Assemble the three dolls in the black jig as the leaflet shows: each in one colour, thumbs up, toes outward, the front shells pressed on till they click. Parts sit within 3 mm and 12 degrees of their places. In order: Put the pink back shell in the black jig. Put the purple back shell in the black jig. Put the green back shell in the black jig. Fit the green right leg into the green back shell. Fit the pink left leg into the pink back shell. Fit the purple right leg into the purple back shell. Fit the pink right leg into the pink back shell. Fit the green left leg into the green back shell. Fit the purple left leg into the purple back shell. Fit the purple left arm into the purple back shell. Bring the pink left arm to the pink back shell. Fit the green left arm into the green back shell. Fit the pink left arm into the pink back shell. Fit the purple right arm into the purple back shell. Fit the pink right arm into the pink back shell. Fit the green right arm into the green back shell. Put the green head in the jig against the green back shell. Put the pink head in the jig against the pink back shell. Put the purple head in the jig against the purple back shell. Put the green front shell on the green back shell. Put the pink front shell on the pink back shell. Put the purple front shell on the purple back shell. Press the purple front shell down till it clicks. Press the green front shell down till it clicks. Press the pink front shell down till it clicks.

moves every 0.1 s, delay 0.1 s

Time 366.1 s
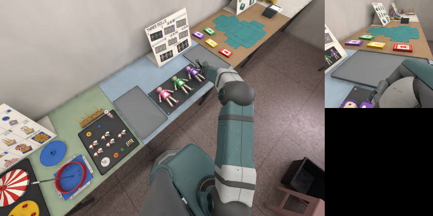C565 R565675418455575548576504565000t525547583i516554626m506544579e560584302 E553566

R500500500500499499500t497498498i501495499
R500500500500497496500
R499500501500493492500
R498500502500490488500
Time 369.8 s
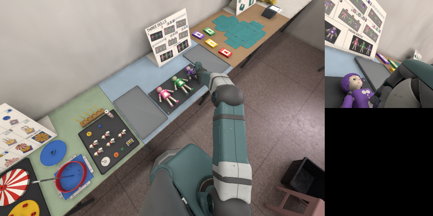C565 R564685420497593536517465592000t521545581i517548625m506544575e558592305 E553566

hold
hold
hold
R500497498498500500500
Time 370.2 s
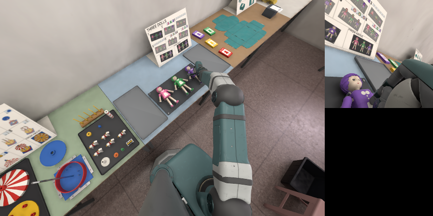C565 R564685420497593535517466592000t521544581i517547624m506544575e558592305 E553566

R500489498
R501477500i499500500
R501468500i500501500
R500463500
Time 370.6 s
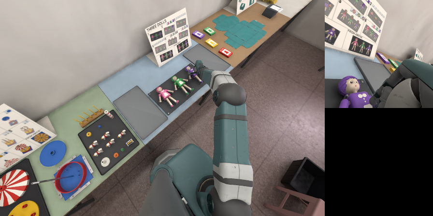C565 R564679420497594534517467593000t521544581i517547624m506544575e558586303 E553566

R500465500
R500477500
hold
hold
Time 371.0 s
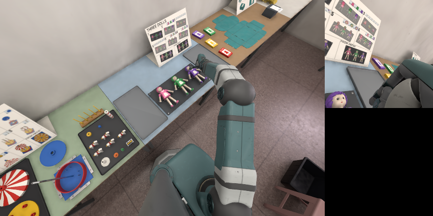C565 R564667420497594534517467593000t521544580i518546624m506544575e557579301 E553566

hold
R493502495500499500500
R485504489500498500500
R474507481500496500500
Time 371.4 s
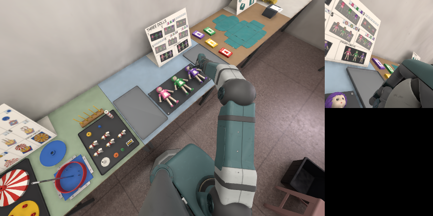C565 R562668418496594534517467593000t521544580i518546624m506544575e556578300 E553566

R466509475500495500500
R462511470500494500500
R461511468500494500500
R462512467500494500500
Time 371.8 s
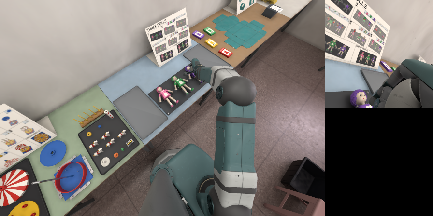C565 R549672408494594534510467594000t521544580i518546624m506544575e551572297 E553566

R463513467500494500500
R471513472499495500500
R478514479499497500500
R487515488500498501500i500502501
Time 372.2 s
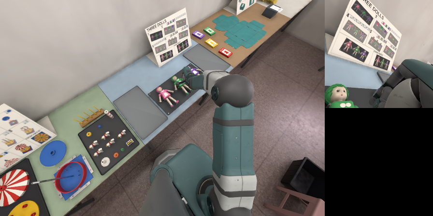C565 R536677395492594533503467594000t521544580i518546624m506544575e546569296 E553566

R494516495
R498512499
R500508500
R500504500
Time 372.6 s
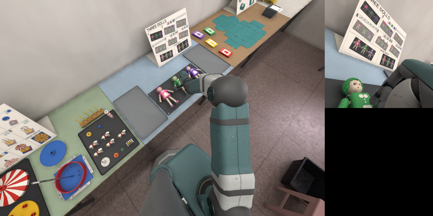C565 R533682393491594533502467594000t521544581i518547624m506544575e545572297 E553566

hold
hold
hold
R500501499
R500503499
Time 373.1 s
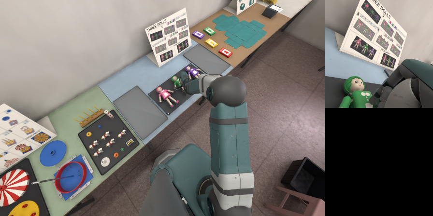C565 R533683393491594534502467594000t521544581i518548624m506544575e545572297 E553566

R500505499
R500506499
R501506499
R501508498i499500500
